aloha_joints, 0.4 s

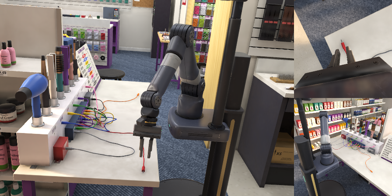R joints -58 43 87 15 32 -36, 313 472 65, 5 34 -94, 99 -13 0, 22. Torso joints 523. Base. Camera 350 1421 661, -3 -94 -35, -100 0 7
[-1.020, 0.747, 1.527, 0.268, 0.558, -0.629, 0.20, 0.523, 0.000, 0.000, 0.000]

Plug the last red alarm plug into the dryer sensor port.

[-1.016, 0.785, 1.508, 0.300, 0.551, -0.704, 0.20, 0.523, 0.000, 0.000, 0.000]
